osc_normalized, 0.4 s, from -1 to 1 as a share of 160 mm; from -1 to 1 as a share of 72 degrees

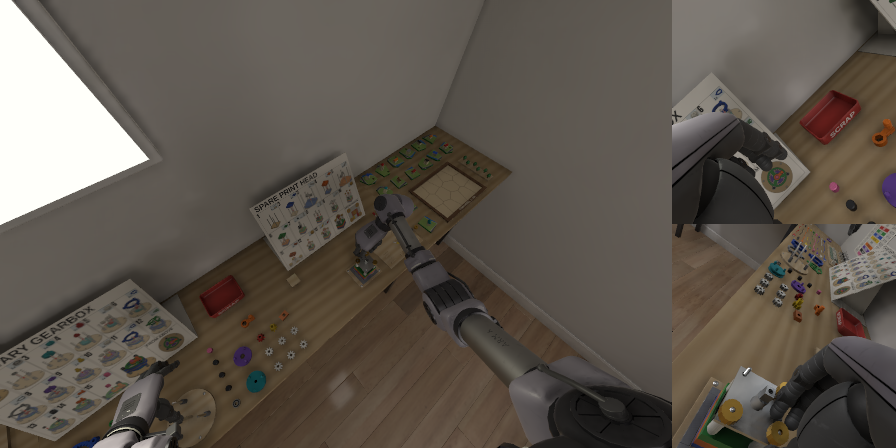R 502 -311 105, 0 0 -100, -6 100 0, 21, tips 15 29 124, 22 65 126, 5 65 125, -11 40 66, -27 38 59. L 369 320 220, 0 0 -100, -100 0 0, 96, tips 15 12 123, 26 -105 124, 5 -106 125, -16 -106 122, -40 -102 103. Base. Head -28 58. Camera 221 -32 910, 47 -25 -85, -47 -88 0

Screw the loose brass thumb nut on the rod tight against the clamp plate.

[0.000, 0.000, 0.000, 0.000, 0.000, 0.000, 1.00, 0.000, 0.053, 0.005, -0.007, -0.068, 0.001, 0.000, -0.052, 0.001, 0.000, 0.000, 0.000, 0.000, 0.000, 0.000, 0.000, 0.000, 0.000, 0.000, 0.000, 0.000, -1.00, 0.000, 0.000, 0.000, 0.000, 0.000, 0.000, 0.000, 0.000, 0.000, 0.000, 0.000, 0.000, 0.000, 0.000, 0.000, 0.000, 0.000, 0.000, 0.000, 0.000]
